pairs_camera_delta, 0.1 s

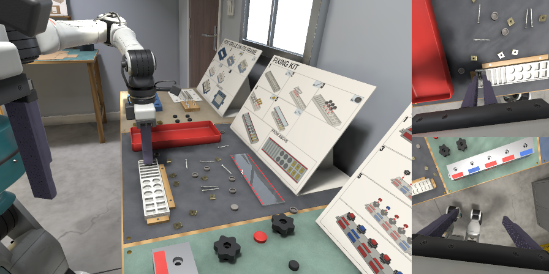R -203 90 254, -3 90 44, -16 43 -89, 128. L -162 57 747, -3 90 44, 28 43 -86, 13. Base. Camera 412, 3 -90 -44

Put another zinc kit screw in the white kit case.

L: position x=+1 y=-9 z=-4 rotation rx=+0.0 ry=-0.5 rz=-0.2 | base forward=+0 left=+0 turn_left=+0.0
